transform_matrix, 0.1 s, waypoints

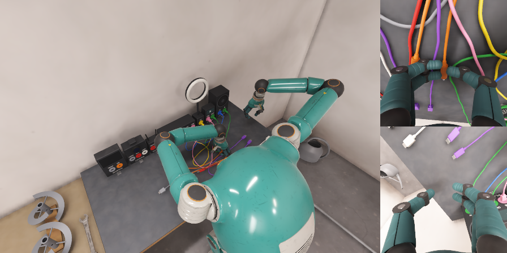R 379 -406 145, 13 -6 -99, 42 91 0, 34, tips 0 -26 146, 12 25 146, -12 25 147. L 350 -146 1, 3 -16 -99, 98 21 0, 6, tips 0 13 129, 12 -10 129, -12 -10 131. Base. Camera -175 375 994, 60 -36 -72, -56 -82 -6
right matrix: -0.897 0.423 0.127 0.379 0.418 0.906 -0.061 -0.406 -0.141 -0.002 -0.990 0.145; gripper: 0.034; thumb: 0.000 -0.026 0.146; index: 0.012 0.025 0.146; middle: -0.012 0.025 0.147
left matrix: -0.211 0.977 0.033 0.350 0.964 0.213 -0.161 -0.146 -0.165 -0.002 -0.986 0.001; gripper: 0.006; thumb: 0.000 0.013 0.129; index: 0.012 -0.010 0.129; middle: -0.012 -0.010 0.131
base: 0.000 0.000 0.000

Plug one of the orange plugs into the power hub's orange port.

right matrix: -0.899 0.420 0.122 0.379 0.415 0.908 -0.060 -0.406 -0.136 -0.003 -0.991 0.145; gripper: 0.035; thumb: 0.000 -0.027 0.146
left matrix: -0.212 0.977 0.027 0.350 0.964 0.214 -0.156 -0.145 -0.158 -0.007 -0.987 0.015; gripper: 0.000; thumb: 0.000 -0.006 0.116; index: 0.012 0.005 0.120; middle: -0.012 0.005 0.121
base: 0.000 -0.001 0.000
